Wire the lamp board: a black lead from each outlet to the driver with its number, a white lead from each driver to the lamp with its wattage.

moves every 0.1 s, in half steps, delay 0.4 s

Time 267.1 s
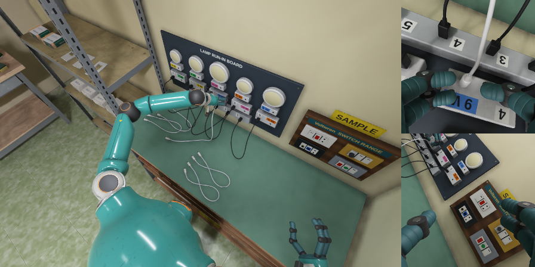C556 R573690287501492600554416493079t500452646i512547647m488548647e552630196 L508701440543573553412522542026t500522629i512479631m488480630e408661396

L469440460
L476458468
L487474483
hold
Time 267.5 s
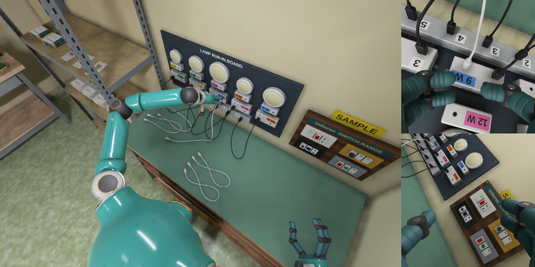C556 R573689287501492600554416493079t500452646i512547647m488548647e552630195 L501687431544572554412522542026t500522629i512479631m488479630e400652394

hold
hold
B497501500
B488503500
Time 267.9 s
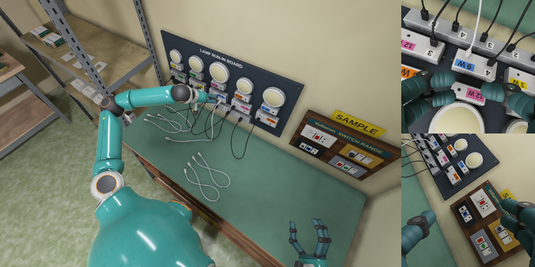C556 R573690287501492600554416493079t500452646i512547647m488548647e552630195 L496679426543573553412522542026t500522629i512479631m488479630e397650394

B475506500
B463510500
B453512499
B445514499
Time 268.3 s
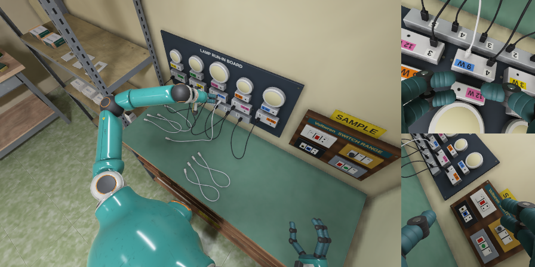C556 R572690286501493600554416493079t500452646i512547647m488548647e550630194 L496680425543573553412522542026t500522629i512479631m488479630e395650392

B442515499
B441515500
B443514500
B449513499
